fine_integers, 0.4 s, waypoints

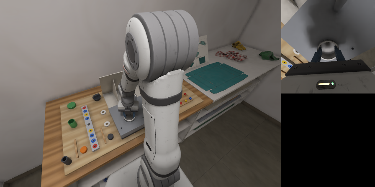R 389 -28 78, 1 0 -100, -50 -86 0, 43. Base. Camera -4 110 660, 64 -35 -69, -48 -88 0
38898,-2766,7788,30324,-8178,179,4255,0,0,0

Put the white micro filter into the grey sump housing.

38826,-2713,6093,30325,-8175,186,4687,-3,0,-1
